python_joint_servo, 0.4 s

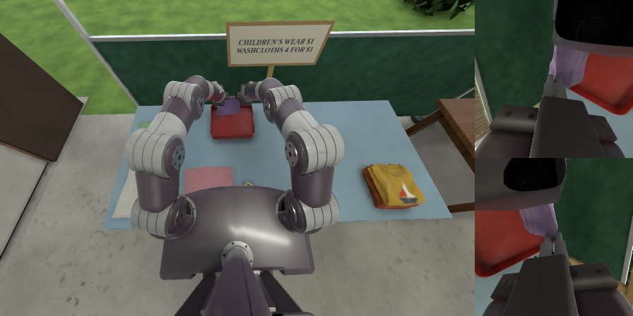R joints -12 40 49 42 24 9 -105, 673 -42 177, 61 20 -77, 78 2 63, 8. L joints -14 42 40 52 -39 9 -40, 670 63 178, 62 -5 -79, -79 -2 -62, 3. Torso joints 752. Base. Camera 3 -2 846, 42 -1 -91, -3 -100 0
right.servo_j([-0.213, 0.706, 0.857, 0.737, 0.417, 0.162, -1.841])
right.gripper.move(0.008)
left.servo_j([-0.240, 0.736, 0.706, 0.909, -0.674, 0.163, -0.695])
left.gripper.move(0.003)
torso.move(0.752)
base.move(0.000, 0.000, 0.000)

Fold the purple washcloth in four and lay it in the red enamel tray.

right.servo_j([-0.197, 0.640, 1.005, 0.622, 0.576, 0.200, -1.980])
right.gripper.move(0.006)
left.servo_j([-0.257, 0.684, 0.754, 0.893, -0.716, 0.203, -0.659])
left.gripper.move(0.000)
